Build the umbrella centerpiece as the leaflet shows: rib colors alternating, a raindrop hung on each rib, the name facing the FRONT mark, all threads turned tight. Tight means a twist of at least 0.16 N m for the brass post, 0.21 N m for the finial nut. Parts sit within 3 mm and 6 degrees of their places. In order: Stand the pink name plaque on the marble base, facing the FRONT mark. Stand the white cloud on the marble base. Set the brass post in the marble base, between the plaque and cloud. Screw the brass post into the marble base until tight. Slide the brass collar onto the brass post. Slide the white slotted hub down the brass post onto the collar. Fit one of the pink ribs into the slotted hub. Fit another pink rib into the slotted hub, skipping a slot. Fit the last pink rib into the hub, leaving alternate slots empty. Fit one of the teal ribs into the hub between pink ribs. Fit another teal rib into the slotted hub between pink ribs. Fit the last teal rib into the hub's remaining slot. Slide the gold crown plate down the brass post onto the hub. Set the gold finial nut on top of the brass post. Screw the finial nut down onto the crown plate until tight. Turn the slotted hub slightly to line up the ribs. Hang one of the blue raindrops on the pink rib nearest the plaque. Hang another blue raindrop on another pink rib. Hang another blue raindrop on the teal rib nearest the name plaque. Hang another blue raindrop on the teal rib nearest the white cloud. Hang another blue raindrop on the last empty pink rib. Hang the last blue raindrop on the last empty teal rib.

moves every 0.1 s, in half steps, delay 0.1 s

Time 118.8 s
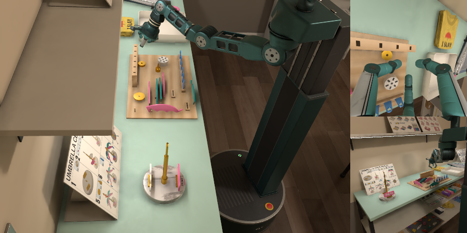C547 R476757629472585545536465587036t500474652i523513652m477513652e549713578

R500536500e500536500
R500536500e500536500
R500534500e500534500
R500532500e500534500
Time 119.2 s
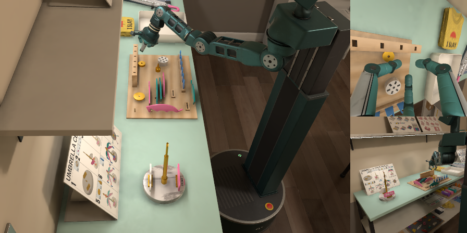C547 R476765630472585545536465587036t500474652i523513652m477513652e549721578

R500534500e500536500
R500536498e500538500
R500534500e500534500
R500534500e500534500
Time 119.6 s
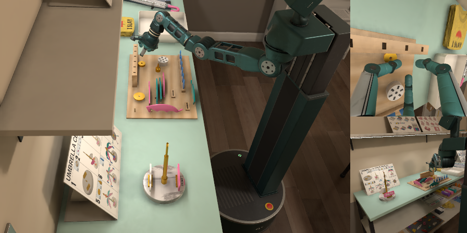C547 R476772629472585545536465587036t500474652i523513652m477513652e549728578

R500528500e498532502
R500518500e498526502
hold
hold
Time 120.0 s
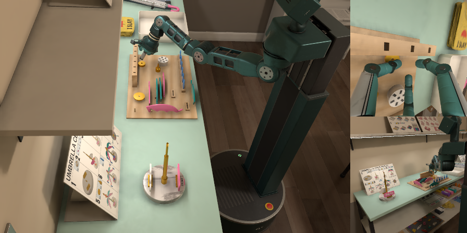C547 R475777630472585545536465587036t500474652i523513652m477513652e549734578

hold
hold
R500504498
R500522498
